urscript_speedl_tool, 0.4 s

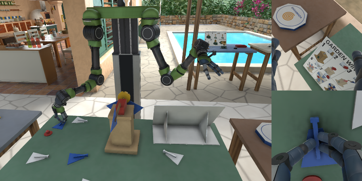R -584 778 1074, 4 100 -1, 97 -4 -24, 2, tips 0 -9 144, 12 10 146, -12 10 146. L 483 387 990, 44 68 -59, -76 -6 -64, 126, tips 0 75 145, 12 -74 147, -12 -74 147. Base. Camera 797, -1 44 90, 100 2 0

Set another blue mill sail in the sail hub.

speedl(in_tool([0.008, 0.027, -0.114, 0.01, -0.10, 0.02]), a=5) # right
rq_move(255) # right
set_thumb([0.000, 0.000, 0.000]) # right
set_index([0.000, 0.000, 0.000]) # right
set_middle([0.000, 0.000, 0.000]) # right
speedl(in_tool([0.000, 0.001, 0.000, 0.00, 0.00, 0.00]), a=5) # left
rq_move(0) # left
set_thumb([0.000, 0.000, 0.000]) # left
set_index([0.000, 0.000, 0.000]) # left
set_middle([0.000, 0.000, 0.000]) # left
set_base([0.000, 0.000, 0.000])
